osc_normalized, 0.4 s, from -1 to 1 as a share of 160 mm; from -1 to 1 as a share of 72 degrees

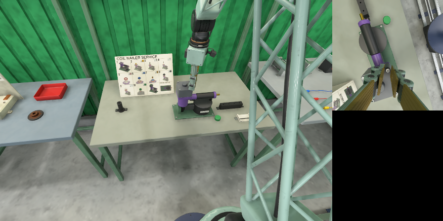R 744 -44 262, 0 0 -100, -89 46 0, 18. Camera 59 200 815, 67 -9 -73, -13 -99 0

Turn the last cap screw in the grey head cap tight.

[0.000, 0.000, 0.000, 0.000, 0.001, 0.489, 0.80]
